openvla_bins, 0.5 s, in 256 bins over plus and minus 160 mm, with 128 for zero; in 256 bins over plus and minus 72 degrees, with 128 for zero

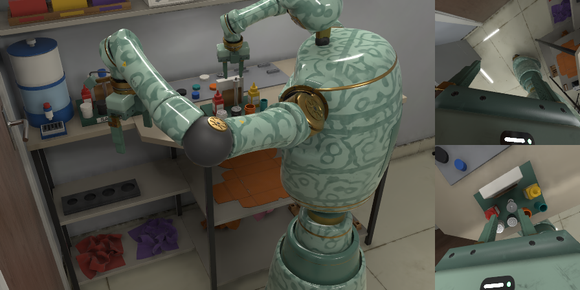R 57 -260 1648, 3 70 71, 99 -11 7, 44. L -195 -24 1061, 3 83 56, 39 -52 76, 110. Base. Camera 889, -3 -83 -56

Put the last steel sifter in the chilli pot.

118 100 214 138 127 128 108 128 128 128 128 128 128 255 128 128 128
